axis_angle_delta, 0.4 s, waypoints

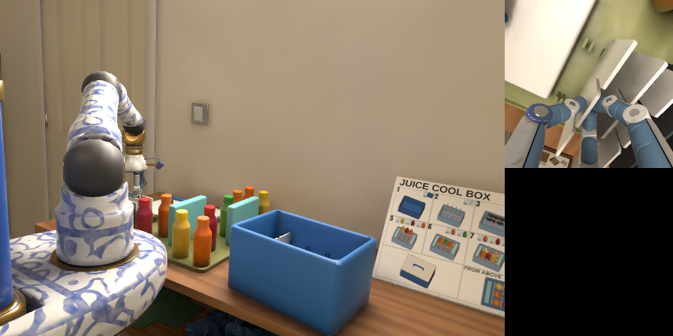R 516 407 98, 0 1 -100, -100 -1 0, 7, tips 0 -12 147, 10 6 147, -9 6 147. Base. Camera -398 -620 493, 84 51 -20, 53 -85 6

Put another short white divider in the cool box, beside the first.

position: 0.0 0.0 1.8; rotation: -0.40 0.00 -0.92 0.3; gripper: 0.6; thumb: 0.0 2.0 -1.1; index: -2.4 -1.4 -1.8; middle: 2.5 -1.5 -1.9
base: 0.0 0.0 0.0
